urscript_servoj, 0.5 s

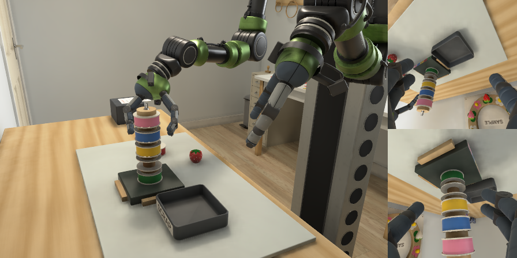R joints -24 8 90 -10 -43 -113, 603 62 128, 26 61 -74, -92 40 1, 78, tips 0 -48 145, 12 47 147, -12 47 147. L joints 25 -3 123 3 -74 -147, 502 352 214, 33 -29 -90, 66 75 0, 103, tips 0 61 146, 12 -59 147, -12 -59 147. Torso joints 752. Base. Camera 808 758 388, -39 -85 -34, -91 42 0
servoj([-0.4119, 0.1392, 1.5635, -0.1790, -0.7537, -1.9689]) # right
rq_move(98) # right
set_thumb([0.000, -0.048, 0.145]) # right
set_index([0.012, 0.047, 0.147]) # right
set_middle([-0.012, 0.047, 0.147]) # right
servoj([0.4430, -0.0552, 2.1511, 0.0573, -1.2858, -2.5659]) # left
rq_move(47) # left
set_thumb([0.000, 0.061, 0.146]) # left
set_index([0.012, -0.059, 0.147]) # left
set_middle([-0.012, -0.059, 0.147]) # left
set_torso([0.752])
set_base([0.000, 0.000, 0.0000])

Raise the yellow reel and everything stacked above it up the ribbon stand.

servoj([-0.4235, 0.1549, 1.5380, -0.1923, -0.7350, -1.9454]) # right
set_thumb([0.000, -0.048, 0.146]) # right
rq_move(45) # left
set_thumb([0.000, 0.061, 0.145]) # left
set_index([0.012, -0.060, 0.146]) # left
set_middle([-0.012, -0.060, 0.146]) # left
set_base([0.000, 0.000, -0.0004])
